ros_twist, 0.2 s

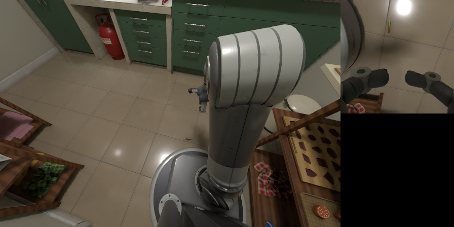R 497 79 513, 0 0 -100, 99 11 0, 22, tips 0 -24 158, 30 122 160, 0 21 160, -30 124 157. Base. Camera 8 173 1128, 53 12 -84, 23 -97 0

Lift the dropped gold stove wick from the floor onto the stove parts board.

twist: {linear: {x: 0.000, y: 0.000, z: -0.052}, angular: {x: 0.00, y: 0.00, z: 0.00}}
gripper: {position: 0.022}
thumb: {thumb_x: 0.000, thumb_y: 0.000, thumb_z: 0.000}
index: {index_x: 0.000, index_y: 0.000, index_z: 0.000}
middle: {middle_x: 0.000, middle_y: 0.000, middle_z: 0.000}
ring: {ring_x: 0.000, ring_y: 0.000, ring_z: 0.000}
cmd_vel: {linear: {x: 0.000, y: 0.000}, angular: {z: 0.00}}
